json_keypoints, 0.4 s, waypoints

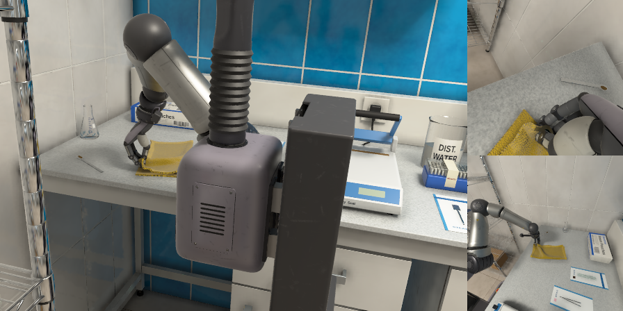R 363 -335 29, -33 -8 -94, 91 22 -34, 0, tips 11 44 100, 17 49 105, 0 48 105, -11 42 102. Camera -132 692 481, 22 -91 -35, -96 -26 6
{"arm": {"points": [403.4, -325.8, 141.7, 354.4, -337.5, 32.4, 372.6, -333.0, 25.5], "thumb": [10.8, 43.6, 99.9], "index": [17.4, 48.6, 105.2], "middle": [-0.1, 47.8, 105.5], "ring": [-10.8, 42.2, 101.9]}}

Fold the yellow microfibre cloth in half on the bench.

{"arm": {"points": [404.8, -324.8, 140.1, 356.0, -336.6, 30.6, 374.3, -332.1, 23.8], "thumb": [15.9, 59.1, 91.0], "index": [16.6, 32.0, 98.2], "middle": [3.9, 38.4, 101.0], "ring": [-10.7, 43.6, 101.9]}}
